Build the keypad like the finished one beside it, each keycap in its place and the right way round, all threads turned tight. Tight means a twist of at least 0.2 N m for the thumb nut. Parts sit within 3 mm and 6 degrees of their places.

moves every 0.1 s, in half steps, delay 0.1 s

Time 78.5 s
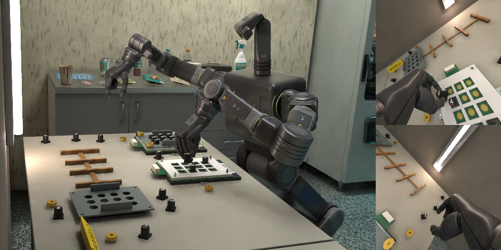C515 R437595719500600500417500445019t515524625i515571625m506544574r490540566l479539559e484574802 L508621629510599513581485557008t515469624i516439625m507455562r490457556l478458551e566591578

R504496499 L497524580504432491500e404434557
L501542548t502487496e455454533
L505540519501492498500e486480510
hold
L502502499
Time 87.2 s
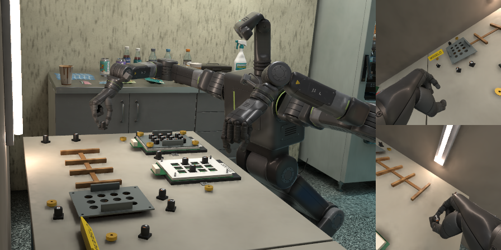C515 R429621707514596477412502452007t515531624i515561625m507545563r490542556l478541551e480577799 L539595565500600500583500555018t515476624i515429625m506457574r490460566l479461560e633575575

R596498397500530492500
R596500397500530492500
R594498398500530492500
R595498399500530492500
R595498399500530492500e456450363
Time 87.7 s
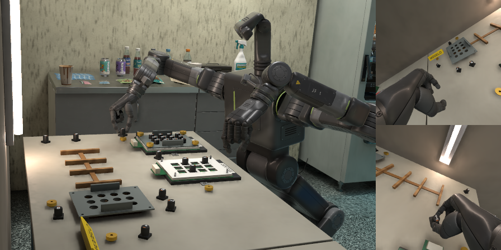C515 R452621682514596474403507476007t515531624i515561625m507545563r490542556l478542551e468567777 L539595565500600500583500555018t515476624i515429625m506457574r490460566l479461560e633575575

R596498397500530492500e467450343
R596498397500530492500e482454335
R596498397498530492500e499464328
R595498399498530494500
R595496399498530494500
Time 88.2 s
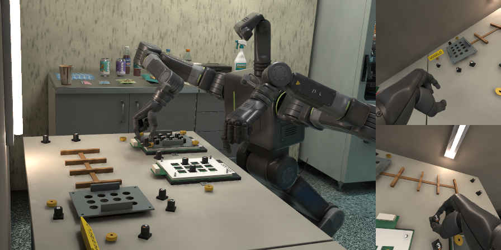C515 R476621655512595470401513501007t515531624i515561625m507545563r490542556l478542551e465556736 L539595564500600500583500555018t515476624i515429625m506457574r490460566l479461560e633575575

R595500401500530492500
R595502399500532492500
R593504402500532492500
R578518421498526494500
R549538451
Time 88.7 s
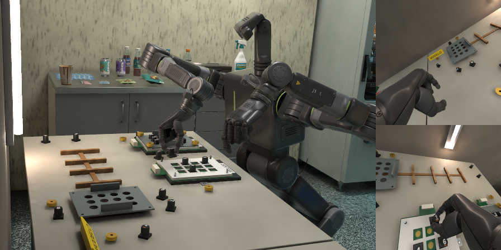C515 R499622630510594468406519528007t515531624i515561625m507545563r490542556l478542551e478557700 L539596564500600500583500555018t515476624i515429625m506457574r490460566l479461560e633575575

R521542480
hold
R501504502
R501498504499500498500e505494496
hold
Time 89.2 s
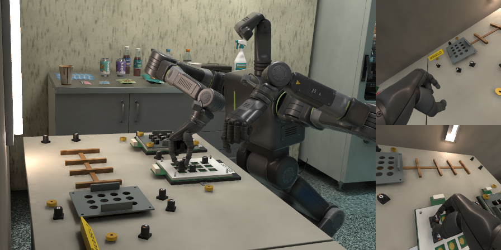C515 R503628625509594467407520531007t515531624i515561625m507545563r490542556l478542551e480560696 L539595565500600500584500555018t515476624i515429625m506457574r490460566l479461560e633575575

hold
hold
hold
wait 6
R499496504
hold
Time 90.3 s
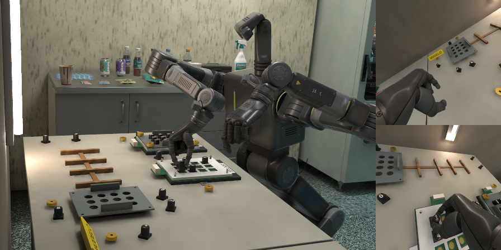C515 R503628625510594467407520531007t515531624i515561625m507545563r490542556l478542551e480559696 L539595564500600501583500555018t515476624i515429625m506457574r490460566l479461560e633575575

hold
R501498504
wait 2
R503498503
R505498503501500502500
R505504503
R501510502
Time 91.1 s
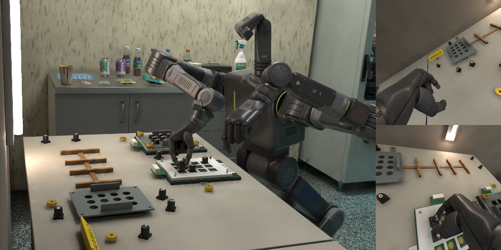C515 R504628626509594467407520531007t515531624i515561625m507545563r490542556l478542551e480559696 L539595564500600500583500555018t515476624i515429625m506457574r490460566l479461560e633575575

R497508505
R493504506
R497502505502500508500e503516489
R504504501506500515500e512526474
R512506497511500524500e526528458
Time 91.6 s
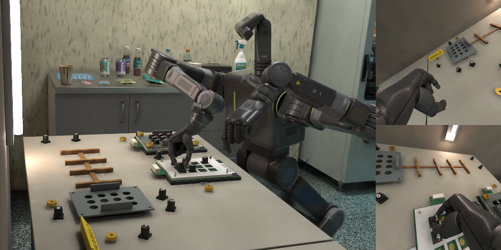C515 R503630626506595468406516531008t515531624i515561625m507545563r490542556l478542551e480562694 L539595564500600500583500555018t515476624i515429625m506457574r490460566l479461560e633575575

R514506496514500527500e536524451
R510502497510500520500e526518466
hold
hold
hold
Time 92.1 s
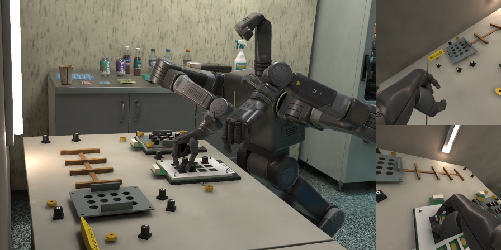C515 R504631625492597476405500532008t515531624i515561625m507545563r490542556l478542551e485566688 L539595564500600501583500555018t515476624i515429625m506457574r490460566l479461560e633575575

hold
Rt501508498i501494498e499508498
R501500502t501500500i500499500
Rt500499500i500501500
Rt500498500i500501500e499508498
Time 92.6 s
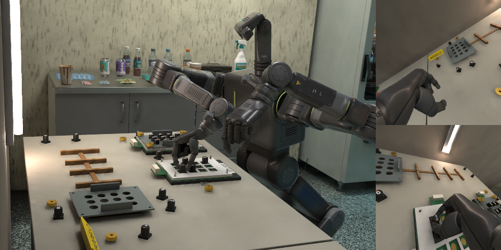C515 R504632625492597475405500531009t516530624i515562625m507545563r490542556l478542551e484567688 L539595564500600500583500555018t515476624i515429625m506457574r490460566l479461560e633575575

Rt500498500i500502500
R501494504t500497500i500502500
R501466504t500495500i500506500m500499504r500500503l500499503e499496502
R498440507r500499504e496484509
R477448523500506500500m499500506r501497504l501498506
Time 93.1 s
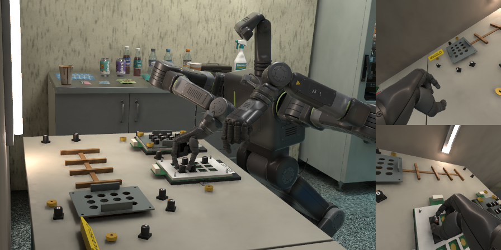C515 R504628625492597475405500532016t515525624i515567625m507544565r490542558l478541552e483567689 L539596564500600501583500555018t515476624i515429625m506457574r490460566l479461560e633575575

R451476542500514500500i500502500m499500506r500499505l501499503e475472538
R423498567500522500500m500500506l500500503e470446558
R404498582500526500500m500499504r500501503l500500502e473424576
R396494591500530500500m500500503r500500502e469440583
R395496593500532500500r500500502l500500501e461474585
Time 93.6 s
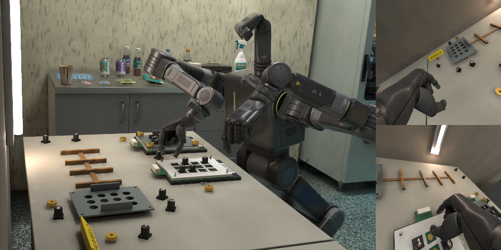C515 R488623639488597477411500546019t515523624i515570625m506544573r490541564l478540558e476554704 L539595564500600501583500555018t515476624i515429625m506457574r490460566l479461560e633575575

R394498591500532500500l500500501e469476583
R394498589500530500500m500500501r500500501e475476584
R396496589500530500500e477488581
R396498591502530499500e475502582
R395498593502530501500l501499501
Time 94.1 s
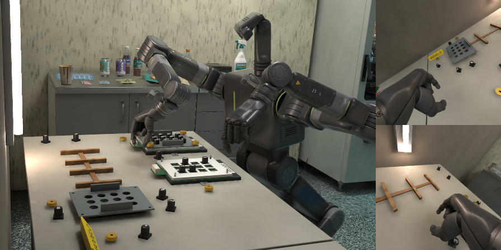C515 R461623661483597480426501568019t515523624i515570625m506544574r490540565l478540559e468551726 L539595564500600501583500555018t515476624i515429625m506457574r490460566l479461560e633575575

R394498591501530502500
R394498589501530502500
R396498589500530500500
R396498589500530500500
R396498591500530500500
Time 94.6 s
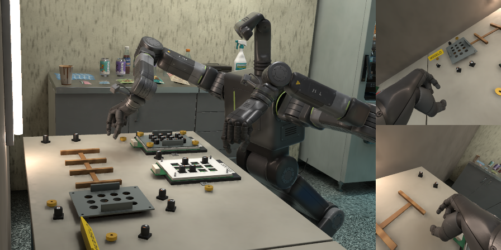C515 R434623684479597486446500584019t515523624i515570625m506544574r490540566l479539560e465555745 L539595564500600501583500555018t515476624i515429625m506457574r490460566l479461560e633575575

R394498589501530502500
R394498589501530502500
R396502589501532502500
R403508585501532502500
R431526560501520502500
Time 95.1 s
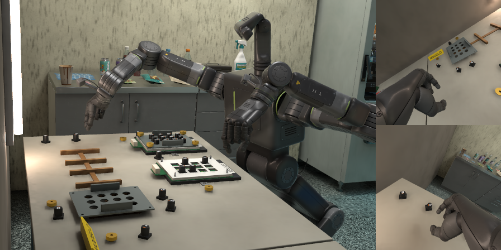C515 R407624706476597492471500596019t515523624i515570625m506544574r490540566l479539560e463560752 L539595564500600500583500555018t515476624i515429625m506457574r490460566l479461560e633575575

R462540535
R487534514
hold
hold
hold
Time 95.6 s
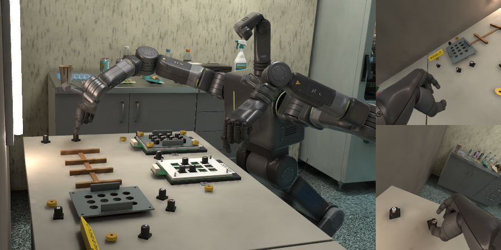C515 R400630713475597494476500597019t515523624i515570625m506544574r490540566l479539560e462564753 L539595565500600500583500555018t515476624i515429625m506457574r490460566l479461560e633575575

hold
hold
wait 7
R502498499
hold
hold
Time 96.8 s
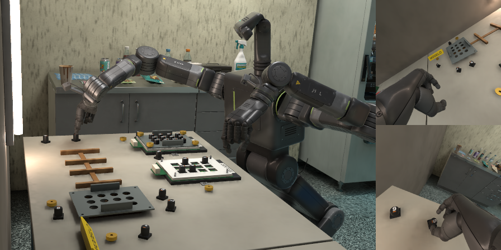C515 R400630712475597494476500597019t515523624i515570625m506544574r490540566l479539560e462564752 L539595564500600500583500555018t515476624i515429625m506457574r490460566l479461560e633575575

hold
R501510502500502500500t500503500i500498500
R500522500t500508500i500492500
R500528500t500502500i500498500
R500522500t500507499i500494499m500500498r500500499l500500499
R501512502t500503500i500497500m499500500r500500501l500501500
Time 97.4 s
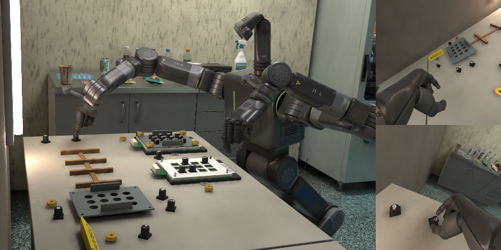C515 R400634712475597494477500597012t515528624i516566625m506544574r490540566l479539560e461566751 L539595564500600500583500555018t515476624i515429625m506457574r490460566l479461560e633575575

Ri500496500m500500501l500500501
Rt500499500i499500500m500500501r500500501
R501496502t500505498i501495498m500500499r500500498l500500499
R501476502t501511497i502490497m500500497r500500497l501500497
R501454502t501513496i502488496m500500497r500500497
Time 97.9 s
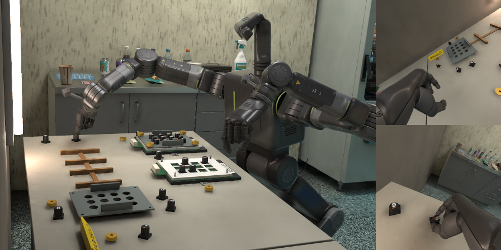C515 R400635712475597494477500597008t516530624i516563625m506544574r490540565l478539559e462566751 L539595564500600500583500555018t515476624i515429625m506457574r490460566l479461560e633575575

R502440501m500500497r500500497l501501497
R502446501i501488496m500500497r500500497
R502466501m500500497r500500497l500500498
R501486502m500500497r500500497l500500498
hold
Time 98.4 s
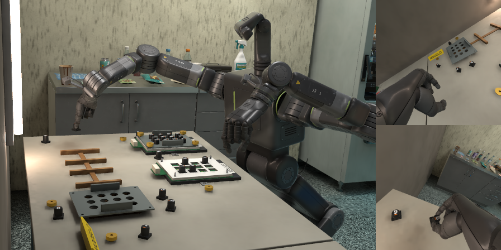C515 R400624712475597494477500597006t516532624i515562625m506544569r490540561l479540555e463562752 L539595565500600500583500555018t515476624i515429625m506457574r490460566l479461560e633575575

Rm500500497r500501497l500501498
hold
R509490495498492501500t500512497m500500497r500501498l500501498
R525478487498476499500
R553474467497454497500m500501498r499501498l500501498
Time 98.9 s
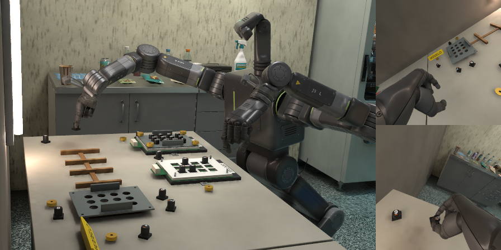C515 R401623711475597493474500596007t515532624i515562625m506544565r490541557l478541552e463561755 L539595564500600500583500555018t515476624i515429625m506457574r490460566l479461560e633575575

R585484446497438497500e517474545
R607494429495430495500e514480538
R614498425495426495500e513486532
R614500423496424495500e509492525
R613500421496424495500e506492515
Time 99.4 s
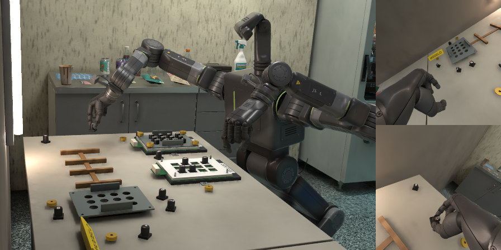C515 R424621695486597479427504568007t515532624i515562625m506545563r490542556l478542551e467556764 L539595564500600500583500555018t515476624i515429625m506457574r490460566l479461560e633575575

R615498421495424495500
R613498421494426493500
R613498421496424493500
R613498419498424492500e498490476
R613498419498424494500
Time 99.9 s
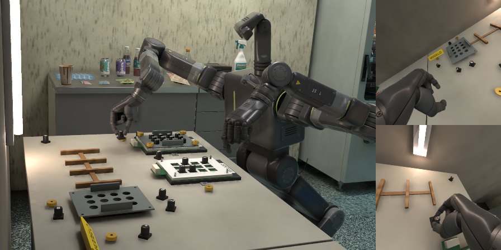C515 R453621675507596474401510509007t515532624i515562625m506545563r490542556l478542551e467555762 L539595564500600500583500555018t515476624i515429625m506457574r490460566l479461560e633575575

R614498417500422494500
R614500417502420493500
R614500415502420493500e495496427
R614498415502420493500e497496420
R612498416502422491500e499504411
